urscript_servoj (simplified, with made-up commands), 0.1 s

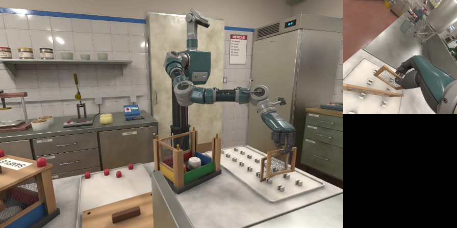R joints 55 22 -57 65 20 -66 57, 728 -135 141, 6 -2 -100, 96 -29 7, 2, tips 15 39 125, 23 56 126, 6 55 126, -10 40 61, -22 40 56. Torso joints 891. Base. Camera 1026 -809 406, -82 53 -19, 55 84 -2
servoj([0.9610, 0.3774, -0.9891, 1.1312, 0.3477, -1.1529, 0.9890])
rq_move(250)
set_thumb([0.015, 0.039, 0.125])
set_index([0.023, 0.056, 0.126])
set_middle([0.006, 0.055, 0.126])
set_ring([-0.010, 0.040, 0.061])
set_little([-0.022, 0.040, 0.056])
set_torso([0.891])
set_base([0.000, 0.000, 0.0000])

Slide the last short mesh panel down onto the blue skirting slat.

servoj([0.9682, 0.3776, -0.9844, 1.1389, 0.3544, -1.1677, 0.9830])
rq_move(254)
set_thumb([0.016, 0.045, 0.123])
set_index([0.023, 0.054, 0.125])
set_middle([0.006, 0.052, 0.125])
set_ring([-0.010, 0.041, 0.061])
set_little([-0.021, 0.040, 0.056])
